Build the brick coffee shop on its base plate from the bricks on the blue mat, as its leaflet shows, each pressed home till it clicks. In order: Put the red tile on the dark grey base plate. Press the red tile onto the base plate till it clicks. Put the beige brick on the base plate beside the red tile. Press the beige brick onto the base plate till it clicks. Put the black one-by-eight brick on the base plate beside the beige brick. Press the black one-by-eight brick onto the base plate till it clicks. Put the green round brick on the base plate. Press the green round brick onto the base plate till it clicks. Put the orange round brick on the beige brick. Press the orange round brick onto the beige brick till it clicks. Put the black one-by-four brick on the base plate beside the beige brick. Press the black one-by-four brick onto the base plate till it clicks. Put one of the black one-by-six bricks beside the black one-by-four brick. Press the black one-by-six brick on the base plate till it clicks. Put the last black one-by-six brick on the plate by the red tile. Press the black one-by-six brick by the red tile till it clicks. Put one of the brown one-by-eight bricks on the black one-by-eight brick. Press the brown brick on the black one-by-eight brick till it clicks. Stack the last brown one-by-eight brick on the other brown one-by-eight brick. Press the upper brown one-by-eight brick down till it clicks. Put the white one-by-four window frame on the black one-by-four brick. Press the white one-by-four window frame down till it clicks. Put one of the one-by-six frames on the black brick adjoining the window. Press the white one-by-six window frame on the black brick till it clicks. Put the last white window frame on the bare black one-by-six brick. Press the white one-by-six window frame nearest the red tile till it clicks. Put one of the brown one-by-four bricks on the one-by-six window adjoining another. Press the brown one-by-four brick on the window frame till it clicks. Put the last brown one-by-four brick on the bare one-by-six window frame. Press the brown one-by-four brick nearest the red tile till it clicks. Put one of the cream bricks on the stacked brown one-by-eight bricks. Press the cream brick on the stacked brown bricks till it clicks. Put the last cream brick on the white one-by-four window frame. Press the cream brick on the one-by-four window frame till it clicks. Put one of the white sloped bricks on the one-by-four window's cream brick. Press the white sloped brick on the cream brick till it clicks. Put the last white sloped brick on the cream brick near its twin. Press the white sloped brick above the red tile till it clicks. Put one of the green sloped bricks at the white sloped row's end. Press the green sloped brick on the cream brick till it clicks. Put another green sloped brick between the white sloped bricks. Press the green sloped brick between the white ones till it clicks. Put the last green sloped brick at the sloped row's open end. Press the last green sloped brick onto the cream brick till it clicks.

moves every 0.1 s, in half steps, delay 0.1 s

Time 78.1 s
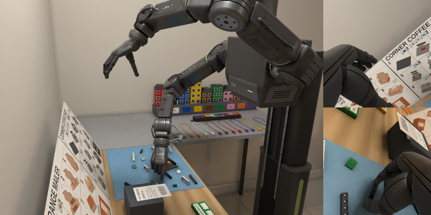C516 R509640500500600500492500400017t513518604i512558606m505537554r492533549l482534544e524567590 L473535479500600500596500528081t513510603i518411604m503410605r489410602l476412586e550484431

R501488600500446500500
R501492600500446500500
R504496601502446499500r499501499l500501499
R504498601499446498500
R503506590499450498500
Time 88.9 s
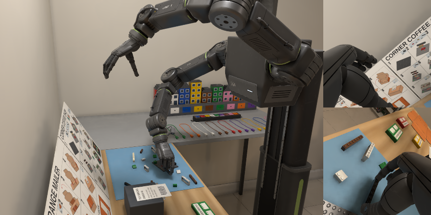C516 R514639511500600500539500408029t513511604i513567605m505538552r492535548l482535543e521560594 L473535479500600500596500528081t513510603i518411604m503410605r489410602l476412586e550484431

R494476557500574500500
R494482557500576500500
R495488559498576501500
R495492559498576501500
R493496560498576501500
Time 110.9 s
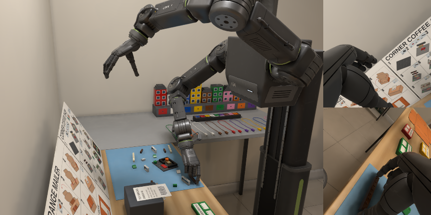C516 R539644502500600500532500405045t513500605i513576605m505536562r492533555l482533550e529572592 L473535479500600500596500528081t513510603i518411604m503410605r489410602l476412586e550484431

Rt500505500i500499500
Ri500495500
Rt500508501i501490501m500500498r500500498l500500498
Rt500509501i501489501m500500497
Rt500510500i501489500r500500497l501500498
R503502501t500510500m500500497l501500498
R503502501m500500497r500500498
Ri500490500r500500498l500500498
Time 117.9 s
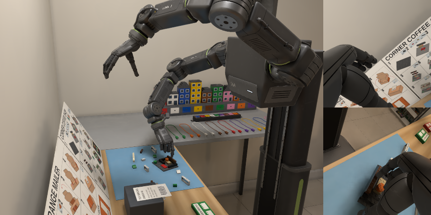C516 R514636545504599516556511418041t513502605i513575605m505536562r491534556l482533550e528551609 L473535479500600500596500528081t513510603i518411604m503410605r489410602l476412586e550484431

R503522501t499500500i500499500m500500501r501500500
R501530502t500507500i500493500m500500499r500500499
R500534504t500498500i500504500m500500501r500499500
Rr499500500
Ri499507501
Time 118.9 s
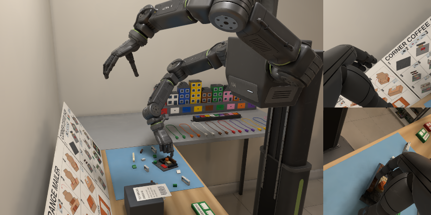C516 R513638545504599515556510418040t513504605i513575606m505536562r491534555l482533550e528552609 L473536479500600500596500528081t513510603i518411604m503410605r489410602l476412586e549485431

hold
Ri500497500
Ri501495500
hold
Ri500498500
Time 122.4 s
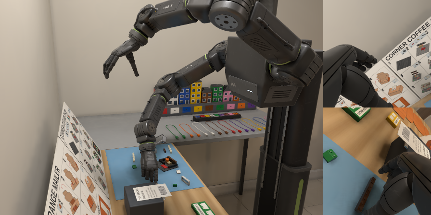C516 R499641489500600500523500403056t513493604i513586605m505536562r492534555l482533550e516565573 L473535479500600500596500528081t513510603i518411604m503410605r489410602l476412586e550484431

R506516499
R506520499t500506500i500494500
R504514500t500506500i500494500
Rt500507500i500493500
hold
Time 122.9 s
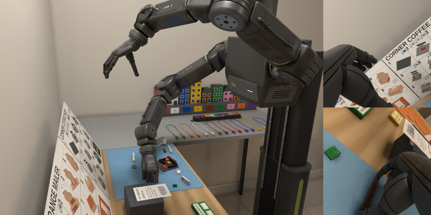C516 R500644489500600500523500403043t513502604i513576605m505536562r492534555l482533550e517567572 L473535479500600500596500528081t513510603i518411604m503410605r489410602l476412586e550484431

Rt500503500i500497500
Rt500508501i500492501m500500498r500500499l500500499
R502500499t500510501i501489501m500500497r500500497l500500498
hold
Rt500510500m500500497l500500498
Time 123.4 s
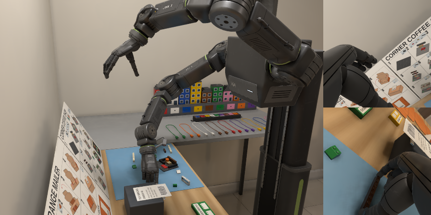C516 R500644489500600500523500403040t513503605i513575605m505536560r492534554l482533548e517567572 L473535479500600500596500528081t513510603i518411604m503410605r489410602l476412586e550484431

Rt500511500m500500497r499500498l501500498
Rr499500498
Rm500500497r500500498l500500498
hold
Rm500500497r500500498l500500498
R505490507500498500500
R511468521500496500500
R521452545500490500500m500501499r500501498l500501499
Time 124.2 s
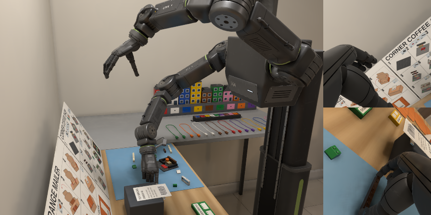C516 R500644489500600500523500403040t513503605i513575605m505537554r492534549l482533544e517567572 L473535479500600500596500528081t513510603i518411604m503410605r489410602l476412586e550484431

R533448577500484500500
R544456603500480500500
R548468619500476500500e524464603
R552480622499474498500e531466600
R552488623499474498500e537466593
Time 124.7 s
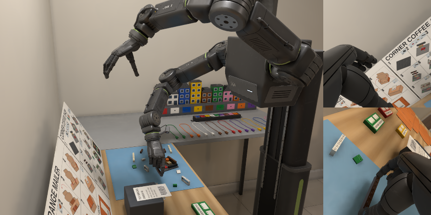C516 R506635505499600500533500406041t513503605i513575605m505537553r492535548l482534543e519560589 L473535479500600500596500528081t513510603i518411604m503410605r489410602l476412586e550484431

R552496623501474497500
R552500623502474499500
R547508610502478499500
R538518588502482499500
R527520558501488497500t502510500i500489500m500500499r500501499l500501499
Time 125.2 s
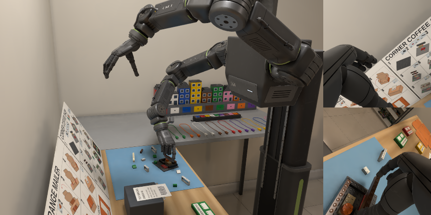C516 R516634530499600500550500413041t513503605i513575605m505537553r492535548l482534543e528553608 L473535479500600500596500528081t513510603i518411604m503410605r489410602l476412586e550484431

R515514531
R507506510
hold
hold
Rt499510500r499501500
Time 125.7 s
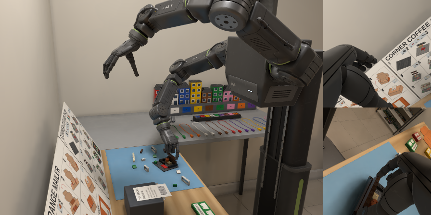C516 R519637538500600500554500416041t514503605i512575605m505537552r492535547l482535542e531553611 L473535479500600500596500528081t513510603i518411604m503410605r489410602l476412586e549484431

hold
R504500498501496502500
R503504497500494500500
hold
R501504497
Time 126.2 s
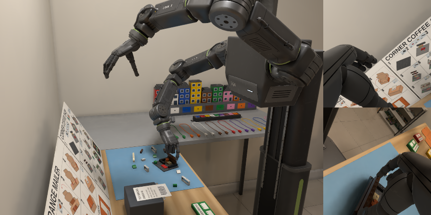C516 R519637538500600500556500417041t513503605i512575605m505537552r491536547l482535542e531553611 L473535479500600500596500528081t513510603i518411604m503410605r489410602l476412586e550484431

R502504499
hold
hold
hold
hold
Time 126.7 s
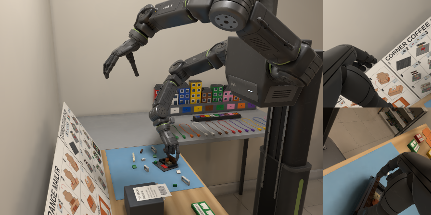C516 R519638538500600500556500417041t513503605i512575605m505537552r491536547l482535542e531554611 L473535479500600500596500528081t513510603i518411604m503410605r489410602l476412586e550484431

R503498501500502500500
hold
hold
R504500498
R503502497
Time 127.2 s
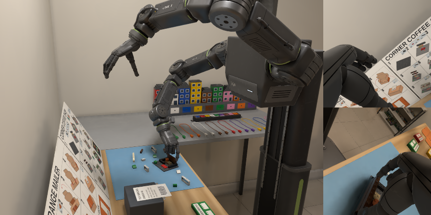C516 R519638538501600500556500417041t513503605i512575605m505537552r491536547l482535542e531553611 L473535479500600500596500528081t513510603i518411604m503410605r489410602l476412586e550484431

hold
hold
hold
Rt500506500i500495500
R502498499t500501500i500501500
Rt500499500
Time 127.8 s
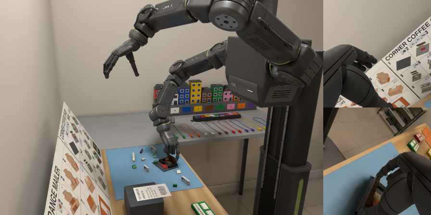C516 R519638538501600500556500417042t513502604i512575605m505537552r491536547l482535542e531554611 L473535479500600500596500528081t513510603i518411604m503410605r489410602l476412586e549484431

Rt500499500i500502500
Rt500498500i500502500
R504494498t500497500i500503500
R504484498t500495500i500505500m500499504r500498502l500499503
R504474498i500505500m500500505r501498503
R502478499t500498500m500500505r500498505l501498505
R502486499m500500505l500499502
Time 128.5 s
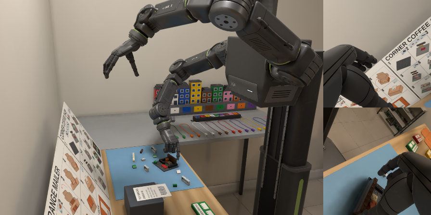C516 R519635538500600500556500417051t513496604i512582605m505537556r492534549l481534545e531553611 L473535479500600500596500528081t513510603i518411604m503410605r489410602l476412586e550484431

Rm500500505r500500502
Rr500500502l500500501
hold
Rm500500501r500500502
Rr500500502l501500501
R501498502503500501500t500504500i500497500r500500502l501500502
R487496516513500499500t500506500i500495500
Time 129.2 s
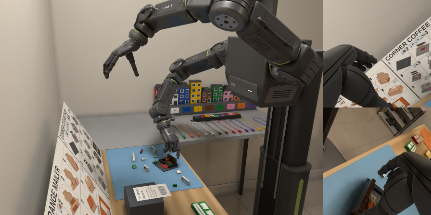C516 R519635538501600500556500417051t513496604i512583605m505537562r492534554l482533548e531552612 L473535479500600500596500528081t513510603i518411604m503410605r489410602l476412586e550484431

R473494533524500496500t500506500i500495500
R468494537528500495500t500505500i500495500
R475496532524500496500i500497500
R486498519t500510500i501491500m500500499r500500499l500500499
R495502509t500502500i500498500m500500501r501500500l500500501
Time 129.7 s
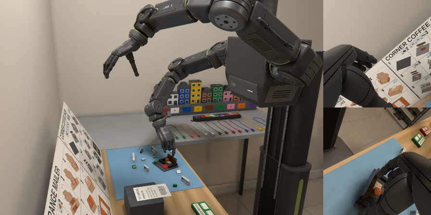C516 R515634544503599513556509418040t513504604i512576605m505537562r492534555l482533550e529550611 L473535479500600500596500528081t513510603i518411604m503410605r489410602l476412586e550484431

R501512502503500501500t500499500i500501500r500500501
R503522501m500500501r500500501l500500501
R501530502
R500532504
R500534504
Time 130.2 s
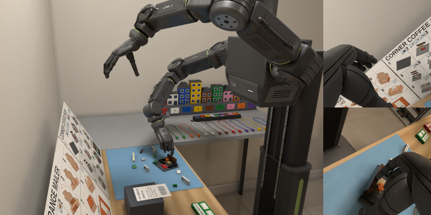C516 R514635545503599515556511418038t513505604i513573605m505537563r492534556l482533550e529551610 L474535479500600500596500528081t513510603i518411604m503410605r489410602l476412586e549484431

R500528504i499503500e493508490
R500516504i499504501e493500494
R502502504i499505501
R503490503i499505501
R504482500i499505500
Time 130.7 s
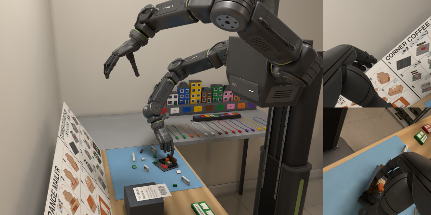C516 R514636545505599514556509418038t513504604i513572605m505537563r492534556l482533550e528551609 L474536479500600500596500528081t513510603i518411604m503410605r489410602l476412586e549484431

Ri499504500
Ri500501500
R504494498i500498500
hold
hold
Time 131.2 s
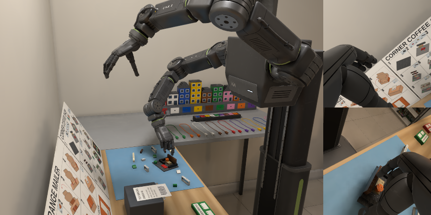C516 R514634545503599516556512418040t513504604i512577605m505537563r492534556l482533550e528550610 L474535479500600500596500528081t513510603i518411604m503410605r489410602l476412586e550484431

hold
hold
R504498498
hold
R503498497
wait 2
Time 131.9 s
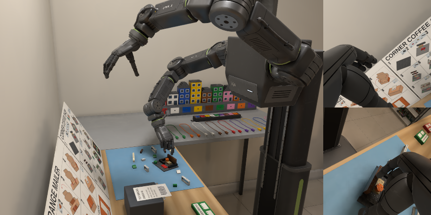C516 R514633545503599516556512418039t513504604i512575605m505537563r492534556l482533550e528550610 L473535479500600500596500528081t513510603i518411604m503410605r489410602l476412586e550484431

hold
R485494480496500502500t500502500i500497500
R468490459492500501500t500504500i500495500
R443492433488502503500t500504500i500495500
R428496418484502503500t500504500i501495500m500500499r500500499
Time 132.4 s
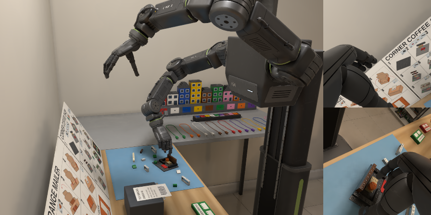C516 R511633541503599514556510418035t513506604i512572605m505537563r492534556l482533550e527550609 L474535479500600500596500528081t513510603i518411604m503410605r489410602l476412586e550484431

R419504406482502503500t499501500i500499500
R419510406483502505500t500504500i500495500
R431522420484502504500t500501500i500501500e467532418
R448530439489502505500
R470524465t500499500
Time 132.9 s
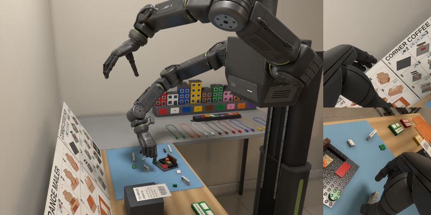C516 R494635523501600502554501416030t513510604i513568605m505537562r492534555l482533550e520557594 L473535479500600500596500528081t513510603i518411604m503410605r489410602l476412586e550484431

R489514483497500503500t500499500
hold
hold
R502498499
hold
hold
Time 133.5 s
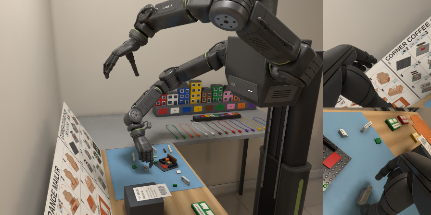C516 R491638520500600500554500416032t513509604i513570605m505537562r492534555l482533550e518560588 L473535479500600500596500528081t513510603i518411604m503410605r489410602l476412586e550484431

R502512499t500503500i500497500
R503524501t500505500i500495500
R503526501t500505500
R503518501t500505500i500495500
Rt500504500i500495500
R504502498t500504500i500495500
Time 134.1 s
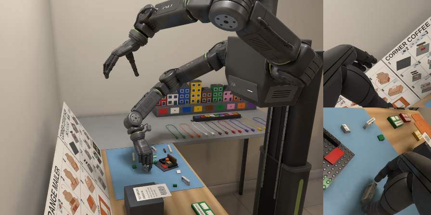C516 R491642520500600500554500416023t513515604i513564605m505537562r492534555l482533550e519562587 L473535479500600500596500528081t513510603i518411604m503410605r489410602l476412586e550484431

Rt500504500i500495500
R504500498t500504500i500495500m500500501
Rt500499500i500498500
R502500499t500504499i500496499m500499500l500500499
R502500499t501509498i501492498m500500497r500500498l500500498
Rl501500498
Rt501510498i501491498m500500497r500500497l501500498
Rm500500497l501500498
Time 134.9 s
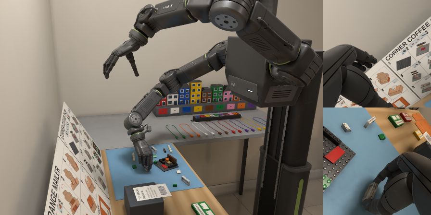C516 R491642520500600500554500416017t513519604i513559605m505537560r492534553l482533548e519562586 L473535479500600500596500528081t513510603i518411604m503410605r489410602l476412586e550484431

Rr500500498
Rm500500497r500500498l500500498
R509486505
R522462517m500500497r500500498l500500498
R547450539
R576454566500498500500m500500498r500500498l500501498
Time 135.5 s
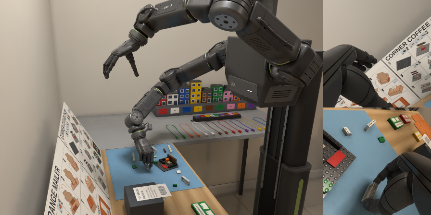C516 R493639521500600500554500416017t513519604i513559605m505537555r492533550l482533545e519561588 L473535479500600500596500528081t513510603i518411604m503410605r489410602l476412586e550484431

R589476577
R582502571e539478572
R560516550499498498500t500509498m500501499r500501499l500501499
hold
R514506507
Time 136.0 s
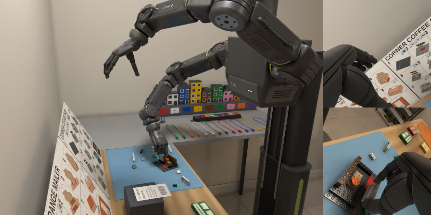C516 R508637535499600500555500417017t513519604i513559605m505537553r492534548l482535543e527555606 L474535479500600500596500528081t513510603i518411604m503410605r489410602l476412586e550484431

hold
Rr499501499
hold
R503500501
R503502501
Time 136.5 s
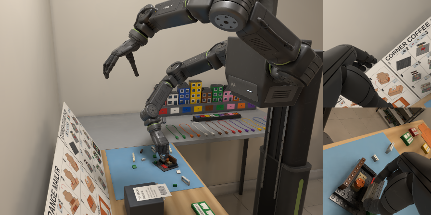C516 R509637535500600500555500417017t513519604i513559605m505538553r491535547l482535543e527555606 L473535479500600500596500528081t513510603i518411604m503410605r489410602l476412586e550484431

R503504501498500501500
R502506499
R502506499
hold
R504504498
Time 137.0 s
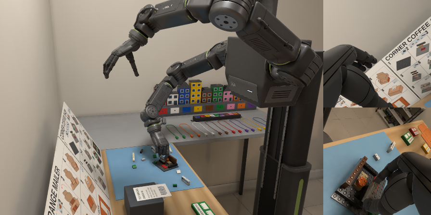C516 R509638536500600499555499417017t513519604i513559605m505538553r491535547l482535543e528555606 L473535479500600500596500528081t513510603i518411604m503410605r489410602l476412586e550484431

hold
hold
hold
R501498497t500504499i500496499
Rt500501500i500500501
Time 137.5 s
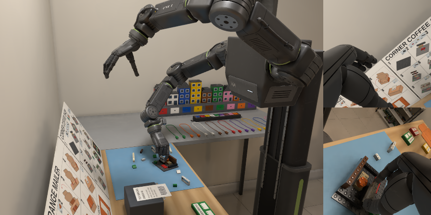C516 R509639536500600499555499417017t513519604i513558605m505538553r491535547l482535543e528556606 L473535479500600500596500528081t513510603i518411604m503410605r489410602l476412586e550484431

Rt500499500i500501500
R502498499t500499500i500502500
R504496498t500498500i500502499
R504492498t500497500i500503500
R502482499t500495500i500505500m500499503r500499503l500500501
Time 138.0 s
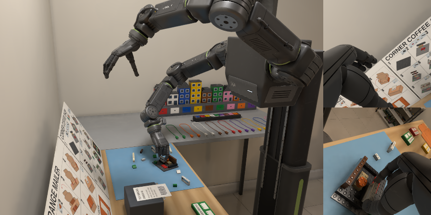C516 R509639535500600499555499417021t512516604i512561605m505538553r491535547l482535543e528556606 L473535479500600500596500528081t513510603i518411604m503410605r489410602l476412586e550484431

R502472499t500496500m500499506l500498504
R502474499i500503500m500499506r500499506l500499503
Ri500502500m500500505
Rm500500504l501499503
Rr500500502
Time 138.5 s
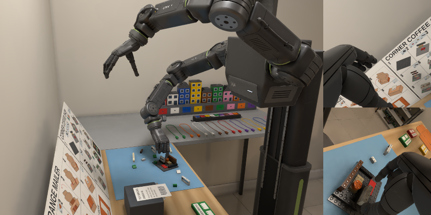C516 R509635535500600499555499417027t512512604i512566605m505536560r491534553l482534546e528554608 L473535479500600500596500528081t513510603i518411604m503410605r489410602l476412586e550484431

Rr500500502l501499503
hold
R495498509505500496500r500500501
R483498522511500489500
R474496531516500487500
R475498528516500487500
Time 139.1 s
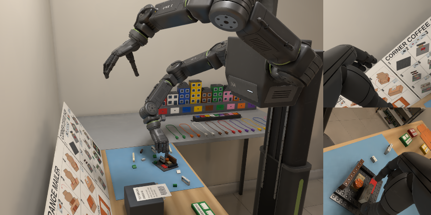C516 R508635537502600501555500417027t512512604i512567605m505536562r491534555l482533550e527554607 L473535479500600500596500528081t513510603i518411604m503410605r489410602l476412586e550484431

R483500520511500491500
R494502511
R500508504
R503516501
R503522501
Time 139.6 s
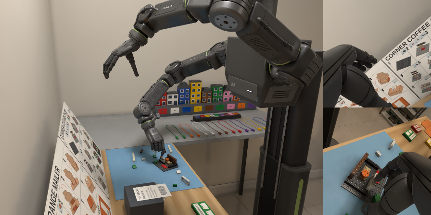C516 R504635542509599508555502417027t512512604i512567605m505536562r491534555l482533550e525554605 L473535479500600500596500528081t513510603i518411604m503410605r489410602l476412586e550484431

R501524502
R502524504
R502524504i500501501
R500516504
R501506502i499502502
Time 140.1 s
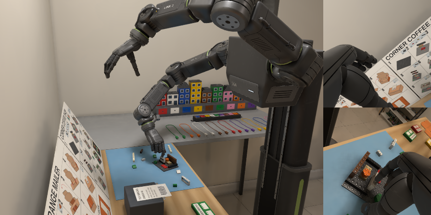C516 R504637541509599507556500417027t512512604i513565604m505536562r491534555l482533550e525555604 L474535479500600500596500528081t513510603i518411604m503410605r489410602l476412586e549484431

R501496502i499503502
R503488501
R502486499
R504486498503500501500
Ri500500499
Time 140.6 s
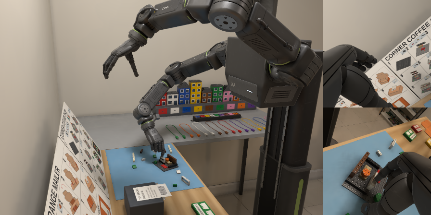C516 R504636542509599508556501417028t512512604i512568606m505536562r491534555l482533550e526554605 L473536479500600500596500528081t513510603i518411604m503410605r489410602l476412586e549484431

Ri500499499
hold
hold
R495496528497504503500t500497500i500503500e507486517
R488492559494510507500t500492500i500509500
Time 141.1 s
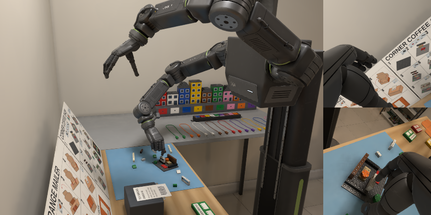C516 R504634542509599508555502417028t512511604i512567605m505536562r491534555l482533550e526553606 L473535479500600500596500528081t513510603i518411604m503410605r489410602l476412586e550484431

R479494598491516510500t500490500i500510500
R476500617490520513500
R477516614490520513500
R481526593492516512500
R487524557
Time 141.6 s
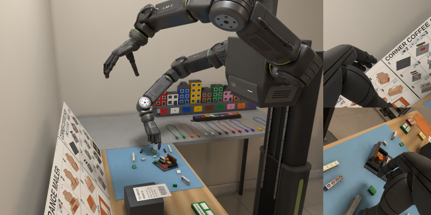C516 R499635562502600501545500411043t512502604i512577605m505536562r491534555l482533550e533549615 L474535479500600500596500528081t513510603i518411604m503410605r489410602l476412586e550484431

hold
hold
hold
R504498500
hold
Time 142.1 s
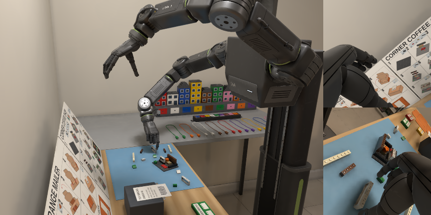C516 R498638567500600500543500410043t512501604i512577605m505536562r491534555l482533550e536549617 L473535479500600500596500528081t513510603i518411604m503410605r489410602l476412586e550484431

R504506500t500507500i500494500
R502518499
R502524499i500494500
R502522499t500504500i500494500
R504514498t500504500i500495500
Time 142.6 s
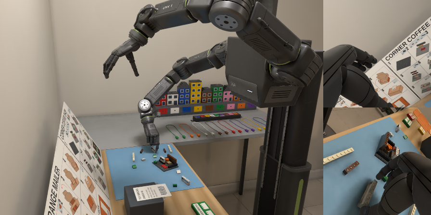C516 R498641567500600500543500410033t512508604i512571605m505536562r491534555l482533550e536550616 L473535479500600500596500528081t513510603i518411604m503410605r489410602l476412586e550484431

Rt500504500i500495500
Rt501500500i500499500
Rt501504500i501495500
R502500499t501509500i501491500m500500498r500500498l500500498
Ri501491499m500500497
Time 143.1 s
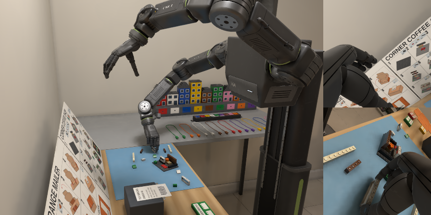C516 R498642567500600500543500410030t513510604i512567605m505536562r491534555l482533550e535552616 L473535479500600500596500528081t513510603i518411604m503410605r489410602l476412586e550484431

Rt500510499i501490499r500500497l501500498
R502500499m500500497l501501498
Ri501490499m500500497r500500498
Rr500500498l500500498
Rm500500497r500500498l500500498
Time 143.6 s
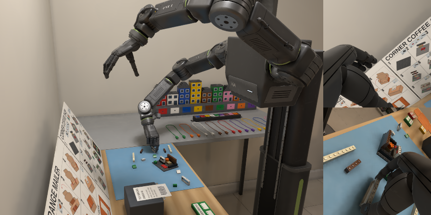C516 R498642567500600500543500410028t512511604i513567605m505536557r492534552l483533546e535552616 L473535479500600500596500528081t513510603i518411604m503410605r489410602l476412586e550484431

hold
R504496498500502500500m500500498r500500498l500500498
R506480493500510500500
R508462488500520500500m500501498r500501498l500501499
R512452477500538500500
R516454467500552500500e521460530
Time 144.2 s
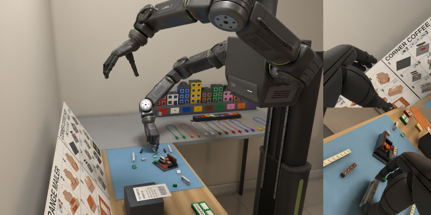C516 R499639566500600500536500407029t512511604i513567605m505537553r492534549l482534544e536550617 L473535479500600500596500528081t513510603i518411604m503410605r489410602l476412586e550484431

R522464460500564500500
R521474458500568500500
R523482458500570500500r500501499l500501499
R521486458500570500500
R521490458498566501500
